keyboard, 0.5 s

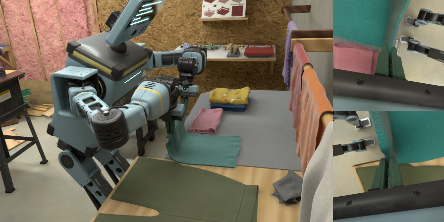R -20 552 1150, 1 97 23, 95 6 -29, 5. L 42 551 1337, -12 97 -20, -95 -5 30, 3. Base. Camera 1512, -3 38 93, 100 7 0

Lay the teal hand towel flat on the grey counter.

R> d36 f21 s16 i3 q1 j7 L> d33 f22 s14 i2 q1 j8 x3
